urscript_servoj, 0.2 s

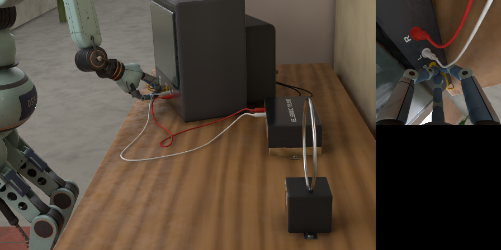R joints 27 42 120 -74 -57 -110, 493 -59 57, 64 53 -55, -77 45 -46, 4, tips 0 -7 145, 12 4 147, -10 4 146. Torso joints 252. Base. Camera 765 -1733 569, -10 93 -35, 99 8 -6
servoj([0.4719, 0.7306, 2.0874, -1.2840, -0.9919, -1.9157])
rq_move(248)
set_thumb([0.000, -0.007, 0.145])
set_index([0.012, 0.004, 0.147])
set_middle([-0.010, 0.004, 0.146])
set_torso([0.252])
set_base([0.000, 0.000, 0.0000])

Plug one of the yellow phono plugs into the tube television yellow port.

servoj([0.4543, 0.7121, 2.1142, -1.2249, -0.9663, -1.9986])
rq_move(255)
set_thumb([0.000, -0.007, 0.144])
set_index([0.002, 0.001, 0.143])
set_middle([-0.002, 0.001, 0.143])
